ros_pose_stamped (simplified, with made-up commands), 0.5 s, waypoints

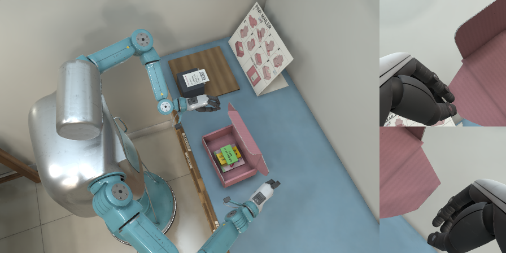R 587 -354 144, 67 19 -72, 69 20 69, 10, tips 15 34 124, 21 59 126, 4 59 125. L 531 35 187, 71 -22 -67, -67 8 -73, 1, tips 15 -39 124, 21 -55 126, 4 -55 125. Base. Camera 207 -544 1354, 14 42 -90, 92 -40 -4
right_pose: {position: {x: 0.5873, y: -0.3541, z: 0.1440}, orientation: {x: 0.558, y: 0.741, z: 0.298, w: 0.224}}
right_gripper: {position: 0.0100}
right_thumb: {thumb_x: 0.0152, thumb_y: 0.0345, thumb_z: 0.1244}
right_index: {index_x: 0.0209, index_y: 0.0595, index_z: 0.1256}
right_middle: {middle_x: 0.0041, middle_y: 0.0594, middle_z: 0.1253}
left_pose: {position: {x: 0.5314, y: 0.0349, z: 0.1865}, orientation: {x: -0.586, y: 0.702, z: -0.340, w: 0.220}}
left_gripper: {position: 0.0013}
left_thumb: {thumb_x: 0.0152, thumb_y: -0.0388, thumb_z: 0.1243}
left_index: {index_x: 0.0210, index_y: -0.0555, index_z: 0.1261}
left_middle: {middle_x: 0.0037, middle_y: -0.0548, middle_z: 0.1251}
base: {forward: 0.0000, left: 0.0000, turn_left: 0.000}

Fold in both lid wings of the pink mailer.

right_pose: {position: {x: 0.5872, y: -0.3542, z: 0.1436}, orientation: {x: 0.558, y: 0.743, z: 0.296, w: 0.222}}
right_gripper: {position: 0.0102}
right_thumb: {thumb_x: 0.0155, thumb_y: 0.0336, thumb_z: 0.1248}
right_index: {index_x: 0.0209, index_y: 0.0597, index_z: 0.1259}
right_middle: {middle_x: 0.0039, middle_y: 0.0592, middle_z: 0.1254}
left_pose: {position: {x: 0.5878, y: 0.0825, z: 0.1439}, orientation: {x: -0.559, y: 0.740, z: -0.300, w: 0.223}}
left_gripper: {position: 0.0097}
left_thumb: {thumb_x: 0.0152, thumb_y: -0.0345, thumb_z: 0.1243}
left_index: {index_x: 0.0210, index_y: -0.0592, index_z: 0.1250}
left_middle: {middle_x: 0.0037, middle_y: -0.0592, middle_z: 0.1251}
base: {forward: 0.0003, left: 0.0000, turn_left: 0.000}
